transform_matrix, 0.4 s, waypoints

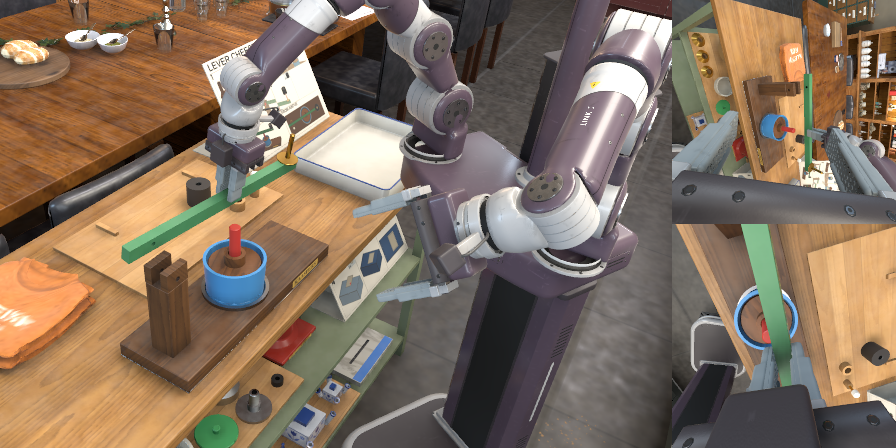R 493 -233 269, 8 -12 -99, 39 -91 14, 18. L 500 223 453, 44 -68 -59, 1 -65 76, 94. Base. Camera 914 716 947, -47 -67 -58, -85 52 9
right matrix: 0.917 0.391 0.078 0.493 0.398 -0.909 -0.123 -0.233 0.023 0.144 -0.989 0.269; gripper: 0.018
left matrix: 0.897 0.006 0.442 0.500 0.339 -0.653 -0.678 0.223 0.285 0.758 -0.587 0.453; gripper: 0.094
base: 0.000 0.000 0.000

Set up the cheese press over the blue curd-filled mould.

right matrix: 0.875 0.479 0.067 0.491 0.483 -0.868 -0.114 -0.216 0.004 0.132 -0.991 0.266; gripper: 0.000
left matrix: 0.897 0.006 0.442 0.500 0.338 -0.653 -0.678 0.223 0.285 0.757 -0.587 0.453
